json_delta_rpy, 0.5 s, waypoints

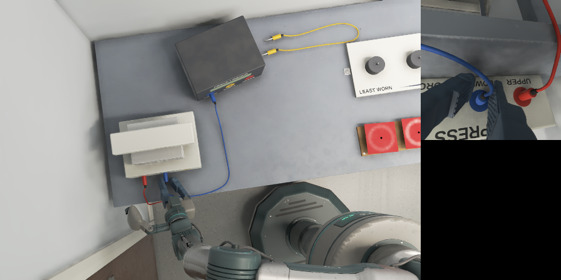R 381 548 938, 77 19 -61, 3 94 34, 22. Base. Camera 336 393 2311, 11 -2 -99, -21 -98 -1

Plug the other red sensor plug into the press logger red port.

{"arm": {"position": {"x": -41.7, "y": -13.9, "z": 41.2}, "rotation": {"roll": -0.8, "pitch": 0.9, "yaw": 3.8}, "grip": 0.32}, "base": {"forward": 0.2, "left": 0.0, "turn_left": 0.0}}
